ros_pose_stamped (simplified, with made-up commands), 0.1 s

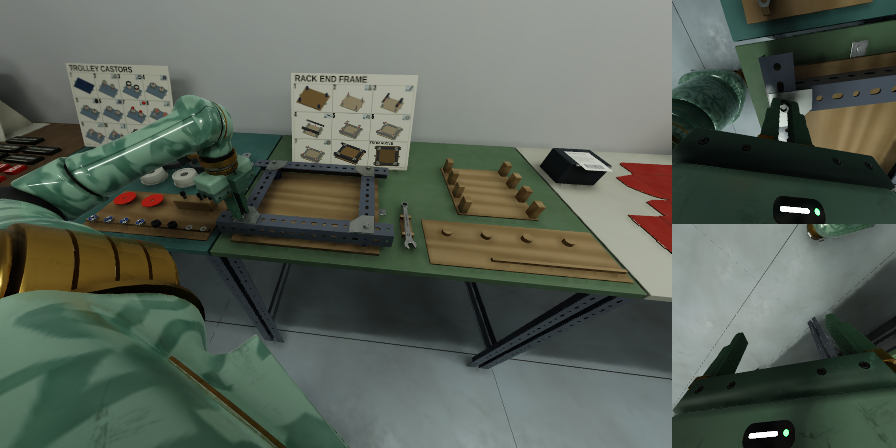R 341 -457 208, 0 -1 -100, 0 100 -1, 110. L 320 495 79, 0 0 -100, 97 25 0, 12. Base. Head 42 46. Camera 180 55 446, 51 47 -72, 67 -74 0
right_pose: {position: {x: 0.3411, y: -0.4570, z: 0.2077}, orientation: {x: -0.001, y: 1.000, z: -0.004, w: 0.001}}
right_gripper: {position: 0.1100}
left_pose: {position: {x: 0.3198, y: 0.4952, z: 0.0787}, orientation: {x: -0.611, y: -0.792, z: -0.002, w: 0.001}}
left_gripper: {position: 0.0123}
base: {forward: 0.0000, left: 0.0000, turn_left: 0.000}
head: {pan: 0.739, tilt: 0.800}

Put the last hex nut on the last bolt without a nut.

right_pose: {position: {x: 0.3414, y: -0.4571, z: 0.2076}, orientation: {x: -0.001, y: 1.000, z: -0.004, w: 0.000}}
left_pose: {position: {x: 0.3204, y: 0.4944, z: 0.0774}, orientation: {x: -0.779, y: -0.627, z: -0.001, w: -0.003}}
left_gripper: {position: 0.0087}
head: {pan: 0.737, tilt: 0.799}
